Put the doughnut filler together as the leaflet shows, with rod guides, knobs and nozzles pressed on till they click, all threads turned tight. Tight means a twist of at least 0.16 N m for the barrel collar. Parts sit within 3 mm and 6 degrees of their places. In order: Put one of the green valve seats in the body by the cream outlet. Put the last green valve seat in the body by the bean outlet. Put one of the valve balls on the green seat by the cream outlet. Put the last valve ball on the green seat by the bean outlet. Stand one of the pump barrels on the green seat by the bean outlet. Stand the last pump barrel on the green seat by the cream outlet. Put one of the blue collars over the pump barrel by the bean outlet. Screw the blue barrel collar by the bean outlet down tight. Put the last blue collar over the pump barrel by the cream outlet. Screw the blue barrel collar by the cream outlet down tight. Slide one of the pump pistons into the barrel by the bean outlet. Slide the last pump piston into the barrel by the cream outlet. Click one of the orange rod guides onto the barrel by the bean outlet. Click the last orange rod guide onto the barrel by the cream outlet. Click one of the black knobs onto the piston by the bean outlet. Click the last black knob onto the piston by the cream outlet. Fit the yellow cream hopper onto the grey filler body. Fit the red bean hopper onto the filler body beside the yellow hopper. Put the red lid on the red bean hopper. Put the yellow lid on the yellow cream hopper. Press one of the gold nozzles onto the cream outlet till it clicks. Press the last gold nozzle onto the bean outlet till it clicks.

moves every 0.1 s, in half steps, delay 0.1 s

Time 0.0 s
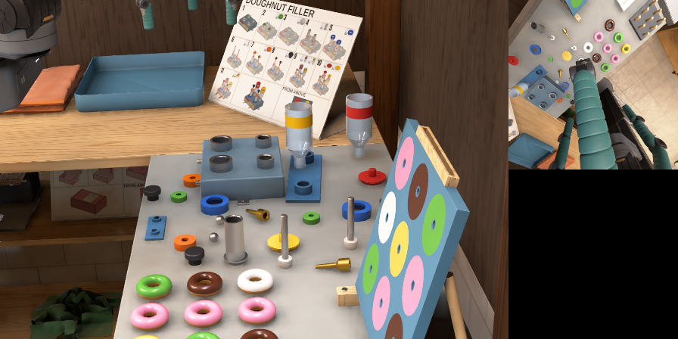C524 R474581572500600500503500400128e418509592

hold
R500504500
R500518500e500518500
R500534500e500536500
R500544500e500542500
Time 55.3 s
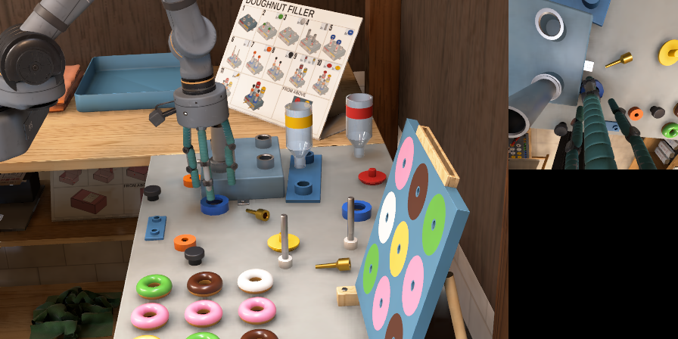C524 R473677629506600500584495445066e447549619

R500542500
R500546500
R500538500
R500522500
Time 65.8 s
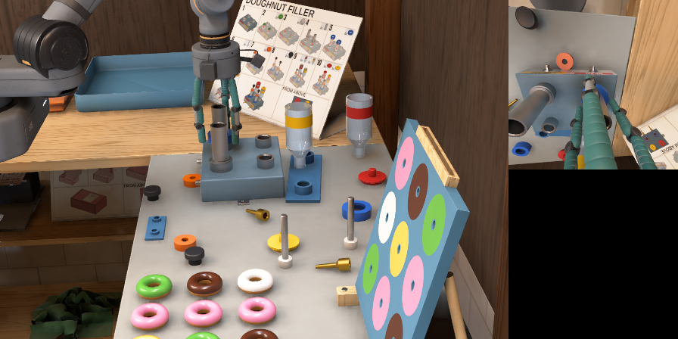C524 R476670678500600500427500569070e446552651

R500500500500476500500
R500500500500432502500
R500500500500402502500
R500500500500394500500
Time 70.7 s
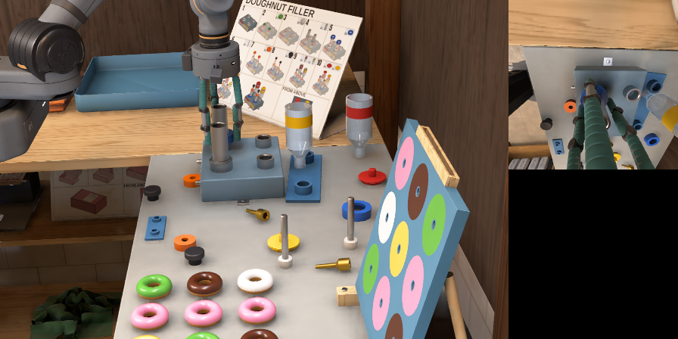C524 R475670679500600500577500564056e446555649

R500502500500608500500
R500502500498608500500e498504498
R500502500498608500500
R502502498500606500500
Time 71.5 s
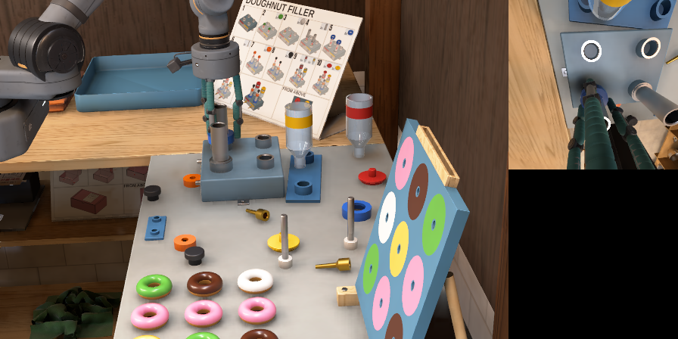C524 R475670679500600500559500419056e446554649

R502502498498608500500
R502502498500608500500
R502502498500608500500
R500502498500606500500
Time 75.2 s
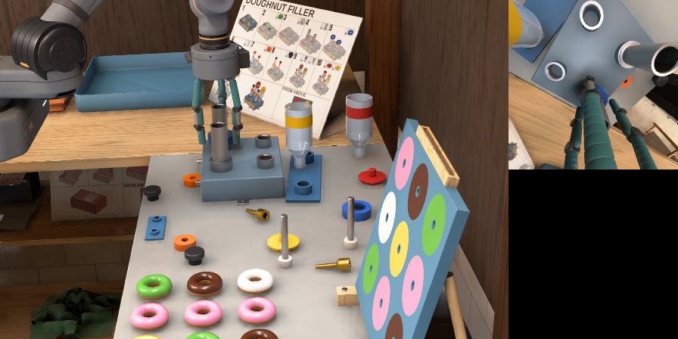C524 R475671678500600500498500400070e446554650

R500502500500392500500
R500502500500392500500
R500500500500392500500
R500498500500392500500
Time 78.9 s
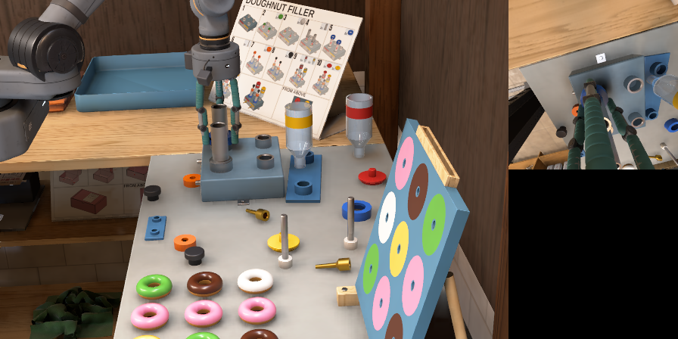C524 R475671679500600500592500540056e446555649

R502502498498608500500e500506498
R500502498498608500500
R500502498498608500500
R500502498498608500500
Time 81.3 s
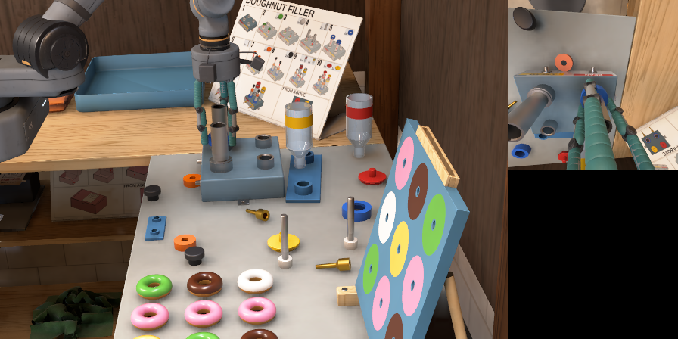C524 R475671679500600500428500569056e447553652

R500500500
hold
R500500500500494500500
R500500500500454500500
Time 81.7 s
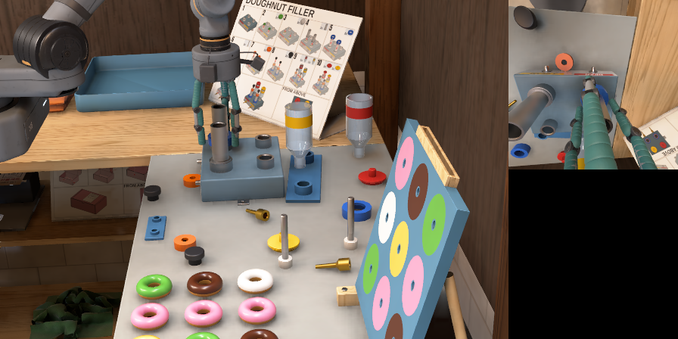C524 R476671678500600500427500569070e447553652

R500500500500412500500
R500500500500396500500
R500500500500394500500
R500500500500394500500
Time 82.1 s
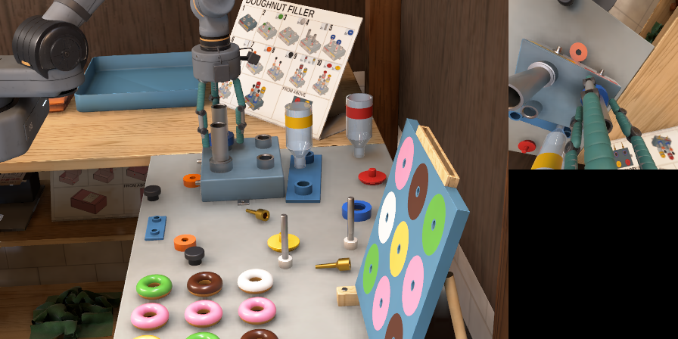C524 R476671678500600500402500521070e447553651

R500502500500394502500
R500502500500392502500
R500500500500392500500
R500498500502392500500
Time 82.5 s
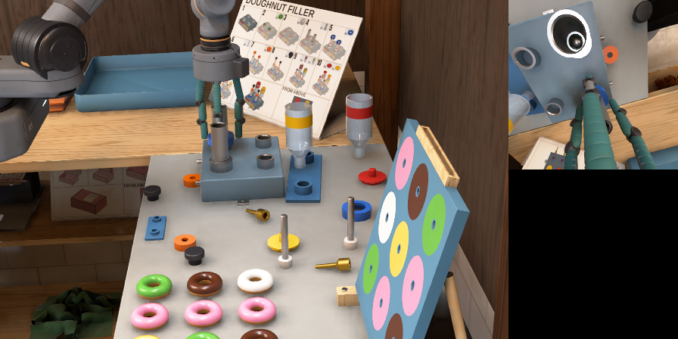C524 R476672678499600500418499442070e447554651

R500500500502392500500
R500500500500392500500
R500500500500392500500
R500500500500394502500
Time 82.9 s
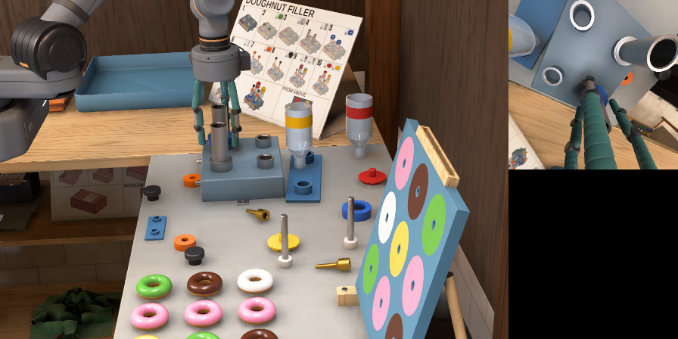C524 R476671678500600500488500401070e446554651

R500500500500392502500
R500500500500392500500
R500500500500392500500
R500500500500394500500
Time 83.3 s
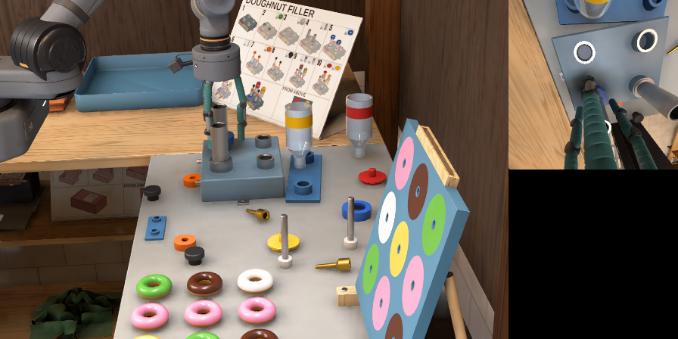C524 R476671678500600500565500424070e446555650

R500500500500392500500
R500500500500392502500
R500500500500392502500
R500500500500394500500
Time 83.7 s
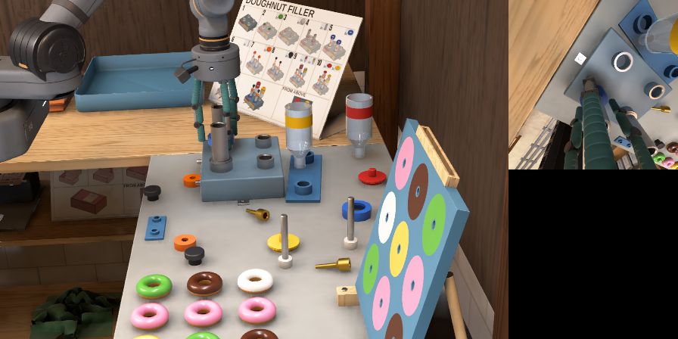C524 R476671678500600500600500496070e446555650

R500500500500392500500
R500500500500392500500e496506492
R500500500500394500500
R500500498500392502500
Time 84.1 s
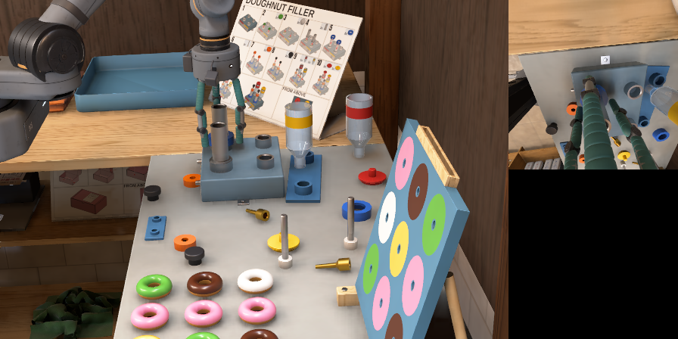C524 R476671679500600500571500571070e446556649

R500500500500392502500
R500502502500394500500
R500500500502400500500
R500500498500438500500
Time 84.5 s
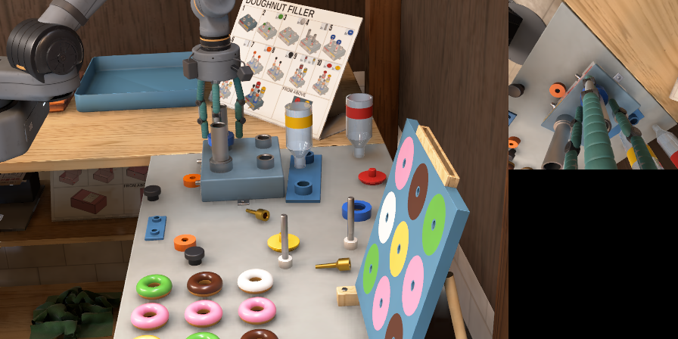C524 R476672679500600500496500600070e446556649

hold
R500500502500498500500
hold
hold
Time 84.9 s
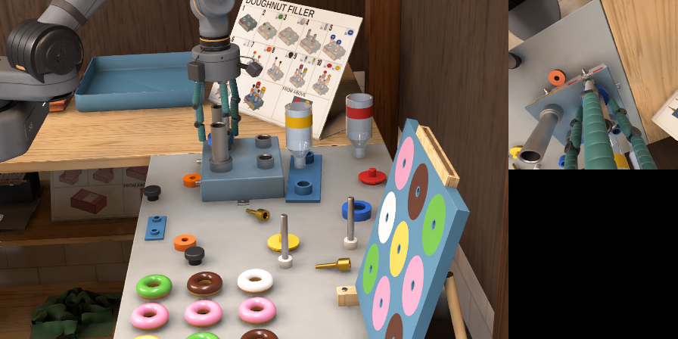C524 R476672678500600500469500595070e446556649

R500500500500500500481
hold
hold
hold
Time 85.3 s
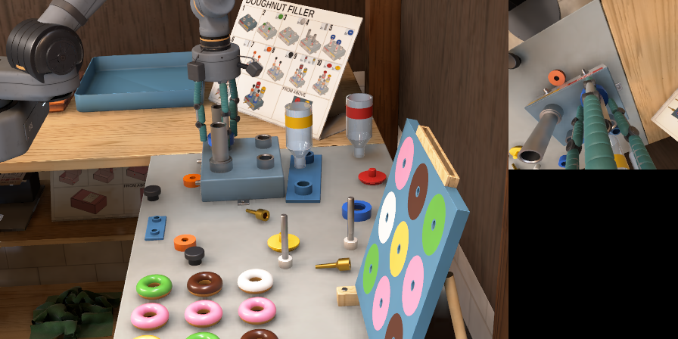C524 R476671679500600500469500595059e446556649

hold
hold
R500500500500508500494
R500500500500546500500
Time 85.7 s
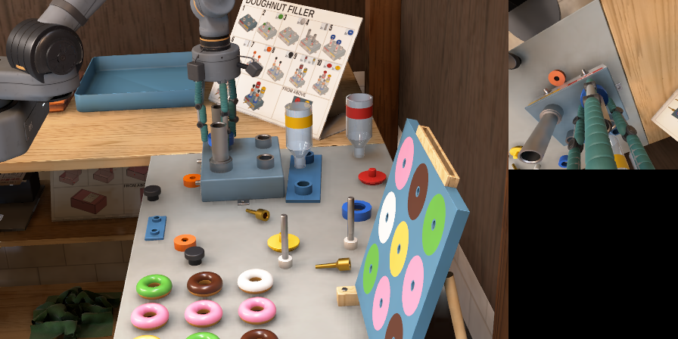C524 R475671679500600500469500595056e446556649

R500500500500584500500
R500500500500600500500
R500500500500604500500
R502500500500604500500
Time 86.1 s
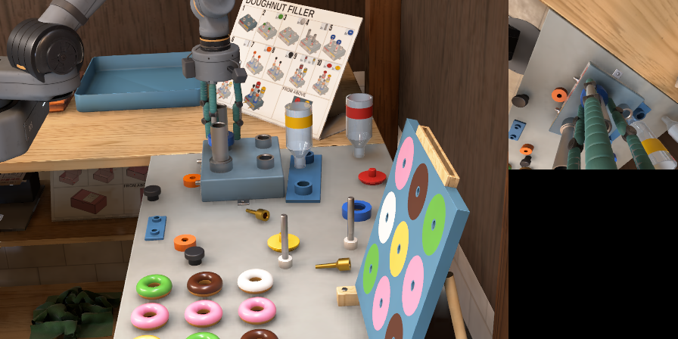C524 R475672679500600500531500595056e446556649

R502500500498604500500
R502500500498604500500
R502500498498604500500
R502500498498602500500
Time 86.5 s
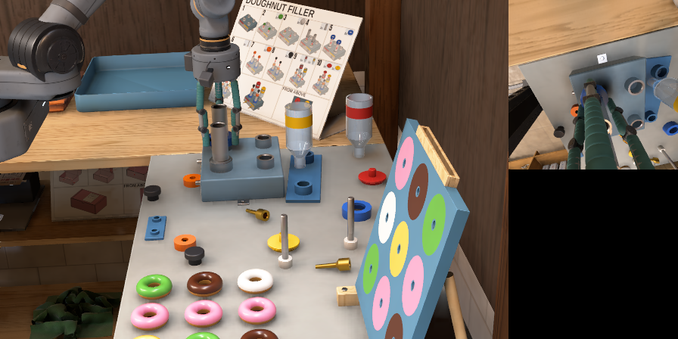C524 R475672679500600500590500544056e446555649

R502500498498604500500e498504496
R502500498498604500500
R502500498498596500500
R502500498498560500500
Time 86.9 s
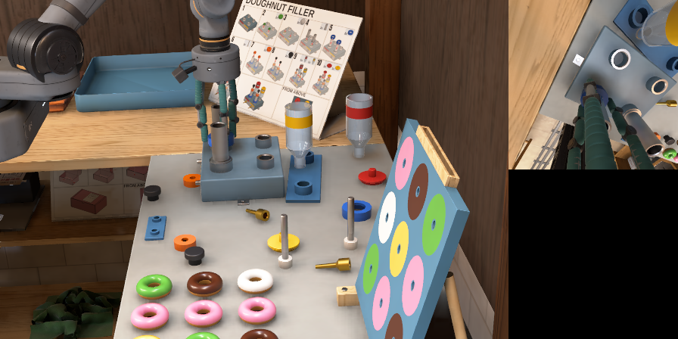C524 R475672679500600501595500467056e446556649

hold
hold
hold
R502500498498538500500
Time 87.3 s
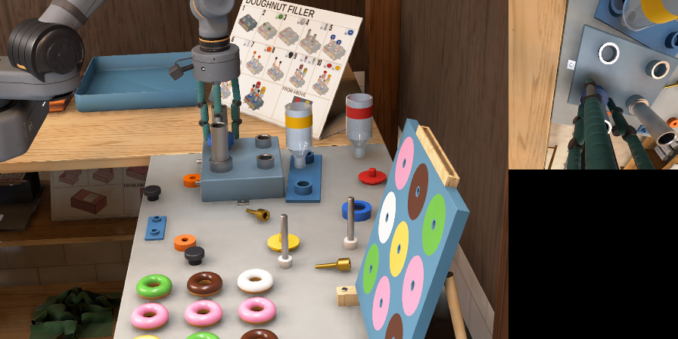C524 R475672679500600501587500451056e446556649

R502500498498578500500
R500500498498590500500
R500500498498584500500
R500500498498552502500
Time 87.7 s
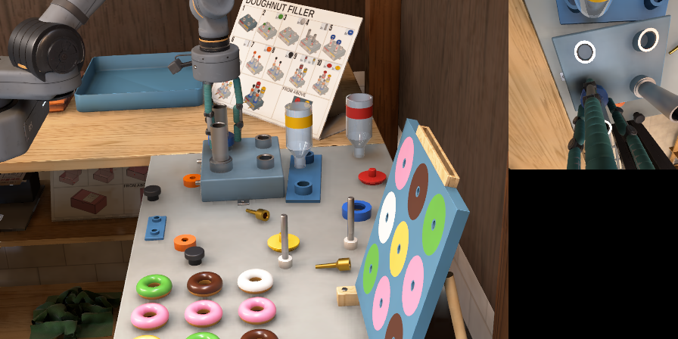C524 R475672679500600501550500413056e446555650

R500500498498520502500
hold
hold
R500500498500504500525
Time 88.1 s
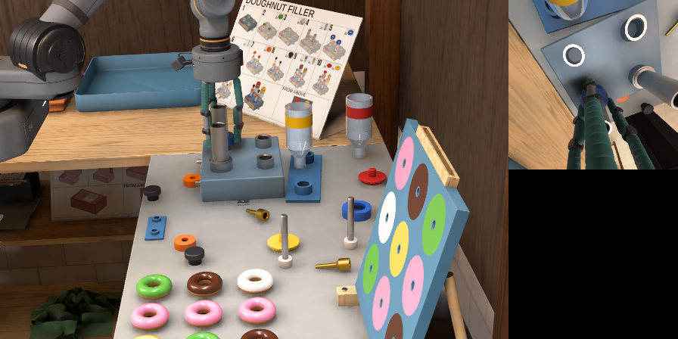C524 R475672679500600500537500407056e446555650

hold
hold
hold
hold
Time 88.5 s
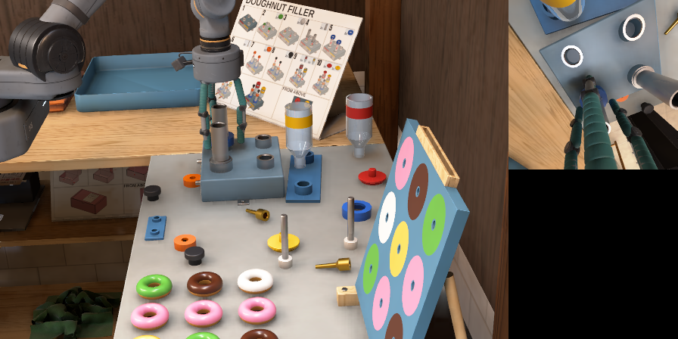C524 R476672678500600500536500407075e446555650

hold
R500496500
R500476500
R500452500
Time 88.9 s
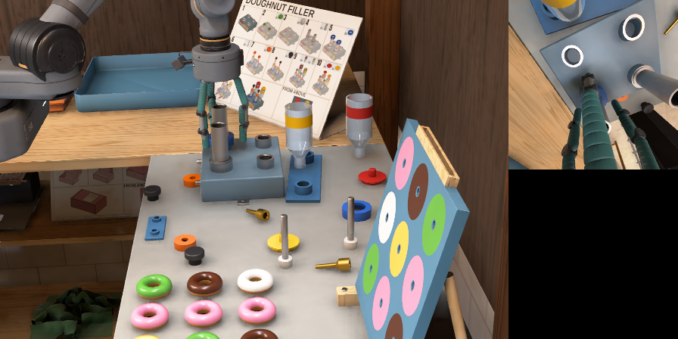C524 R475671678499600500536500407081e446555650

R500426500
R504406498
R519406485498498498500
R537422470498496498500
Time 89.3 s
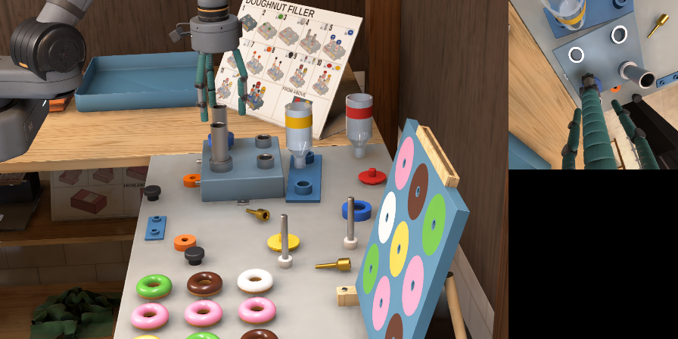C524 R476653678500600500536500407081e441547645

R558458450500492496500
R575494437500490494500
R581516431498488494500
R579524431498488494500
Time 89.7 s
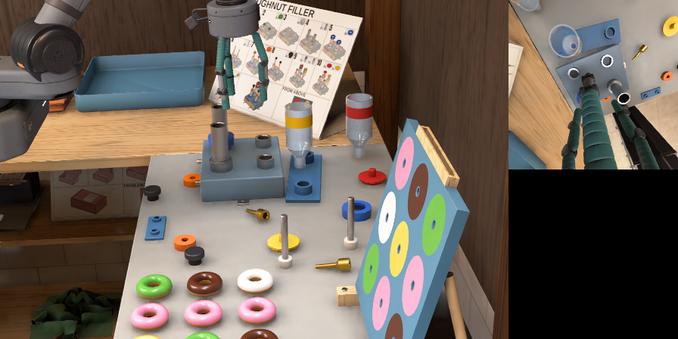C524 R490646667504600500542499409081e442545637

R577526433500490492500
R579524431500490492500
R579524431500488492500
R579524433500488492500
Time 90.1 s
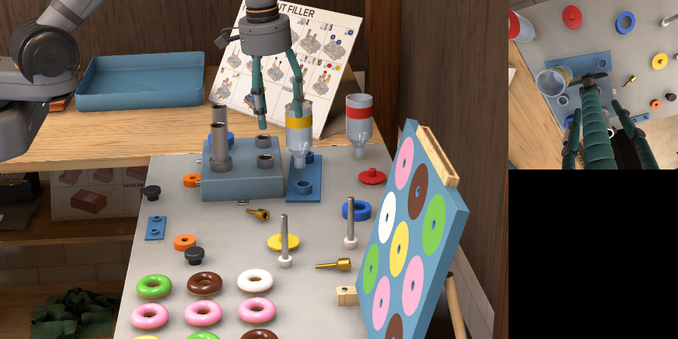C524 R507652652508600501550497413081e452550631

R579524433500490492500
R579524433500490490500
R579524433500488490500
R579524433500488492500
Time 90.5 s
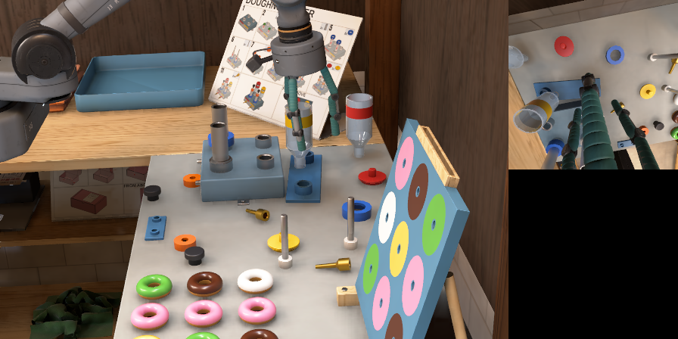C524 R525657637513599502557494418081e461559623

R579526435500490492500
R577532439498490490500
R566548447498490492500
R554564456500492494500
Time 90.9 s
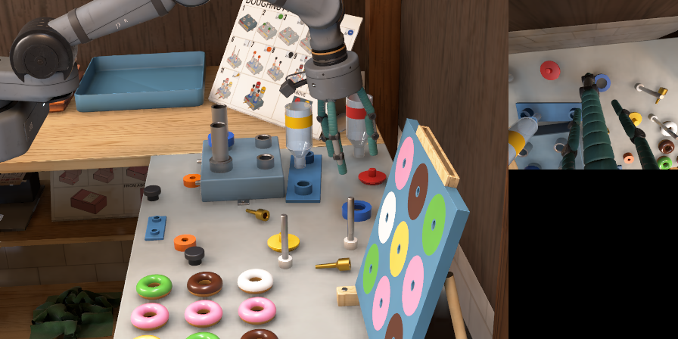C524 R542664623518598503563491423081e471572615

R535564475
R516552493
R504528502498500496500
hold
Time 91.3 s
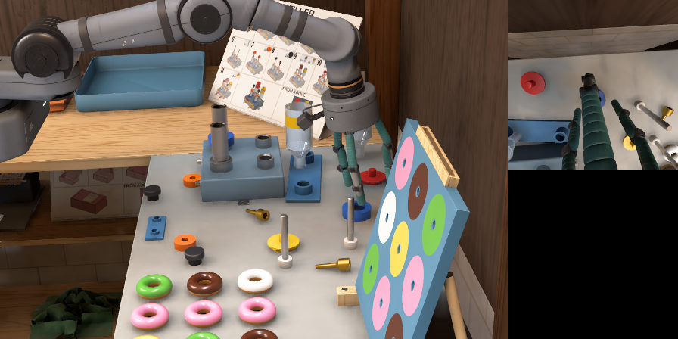C524 R548677618519598504565490425081e476588612

R502498500500500498500
hold
hold
R500520502
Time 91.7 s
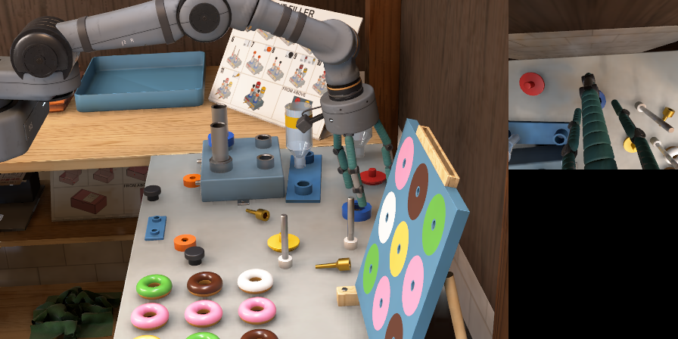C524 R548677618521598504565489425081e476587612

R500540502
R500548500
R502538500
R500522500
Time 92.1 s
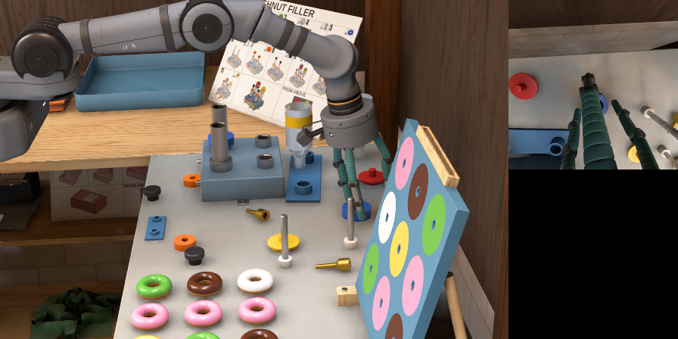C524 R548685618520598504565489425081e477592613

hold
hold
R500500500500500500478
hold
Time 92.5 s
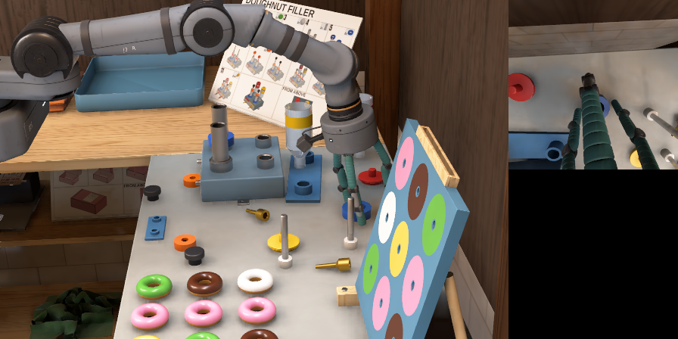C524 R548687618521598504565489425081e477594613

hold
hold
hold
hold
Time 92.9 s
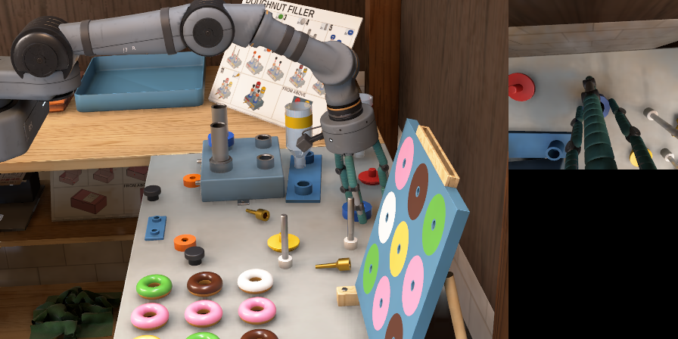C524 R548686618520598504565489425067e477594613

hold
hold
R500496500
R494478500
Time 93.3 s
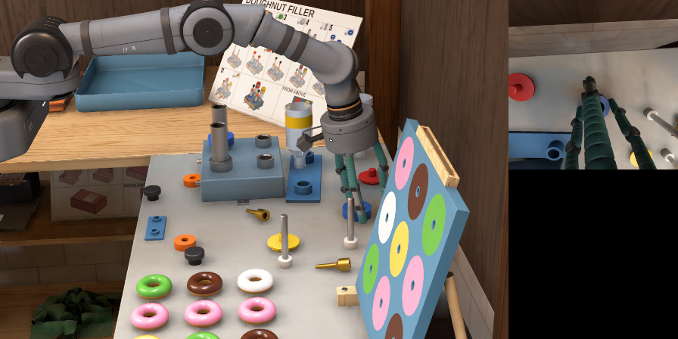C524 R548686618520598504565489425066e477594613

R484462501
R454476500
R430502499e469438481
R448524498
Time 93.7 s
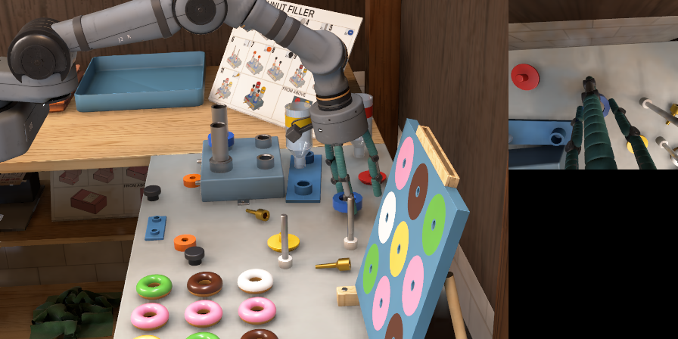C524 R541682618521598503565489425066e474583611

R480530497
R498524500
hold
hold
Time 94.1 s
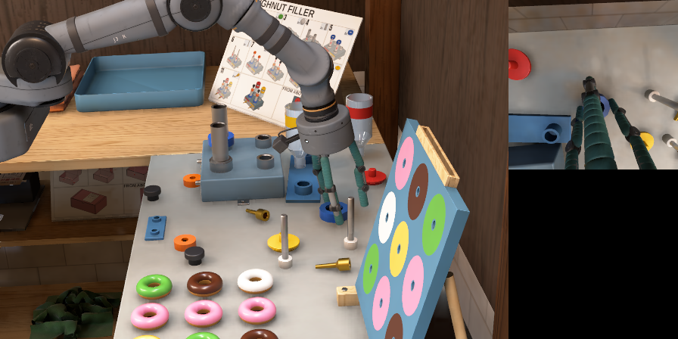C524 R537686618520598504565489425066e472581609

R500500500
hold
R500500500500500500515
R500500500
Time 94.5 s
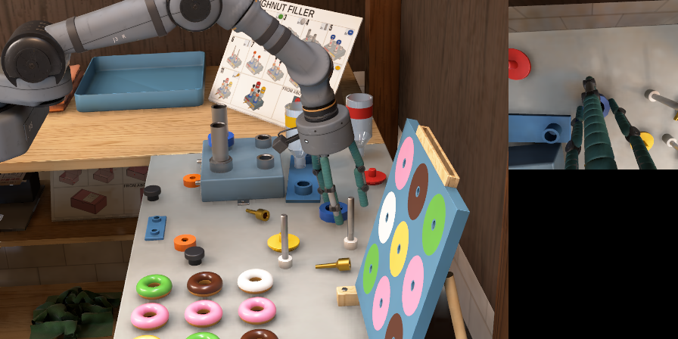C524 R537686618520598504565489425066e472582610

hold
hold
hold
hold
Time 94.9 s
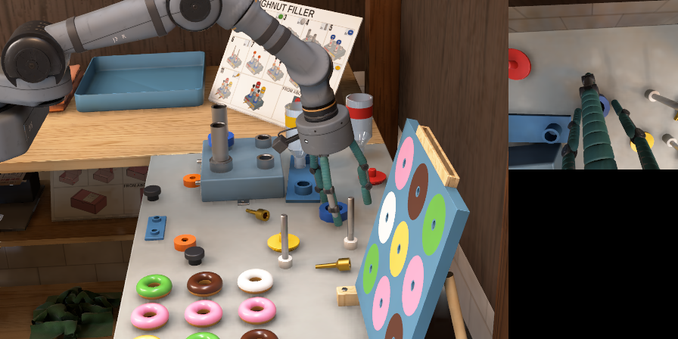C524 R537686618521598504565489425082e472582610

R498500500500500504500
R494498498498500510500
R488498497497500516500
R482502497495500522500
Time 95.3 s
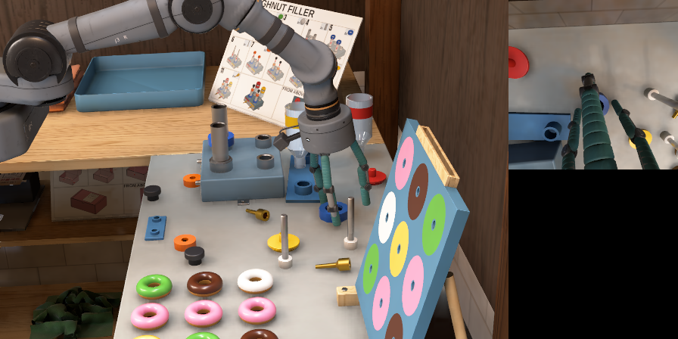C524 R536686617516599503566492425081e473583610

R480504497495500522500
R486504497497500518500
R492504498497500512500
hold
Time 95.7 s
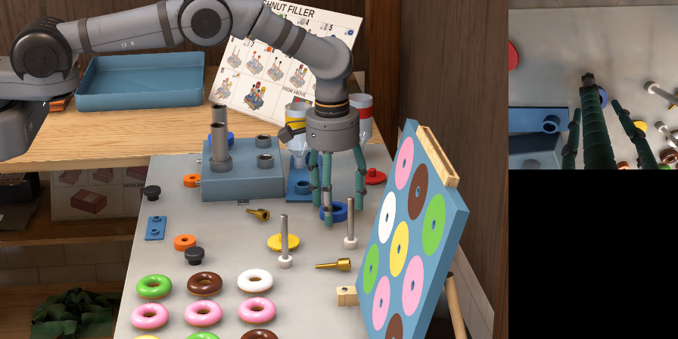C524 R532687617501600501566500425081e476590613

R498500500
hold
R500500500
R500502500500500500466
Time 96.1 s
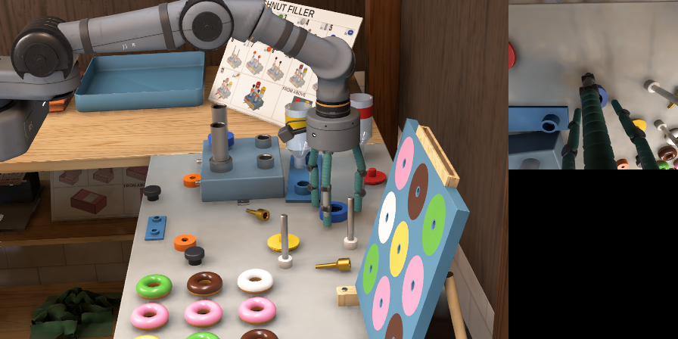C524 R532687617500600500566500425081e477591614

hold
hold
hold
hold
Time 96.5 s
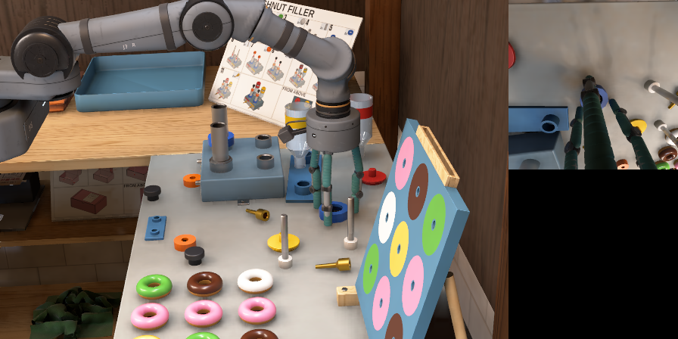C524 R532687617500600500566500425066e477591614

hold
hold
hold
hold
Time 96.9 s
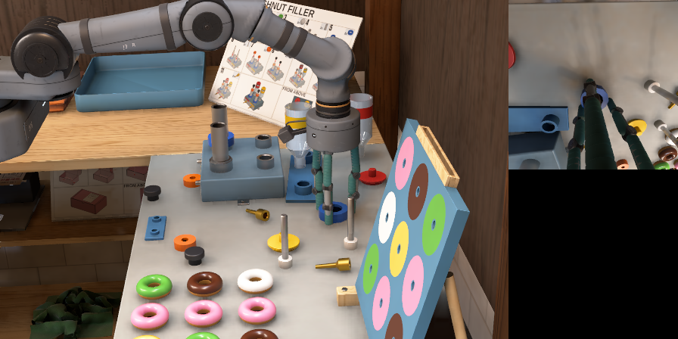C524 R532687617500600500566500425056e477591614

hold
R500486500
R500464502
R492438506500494500500
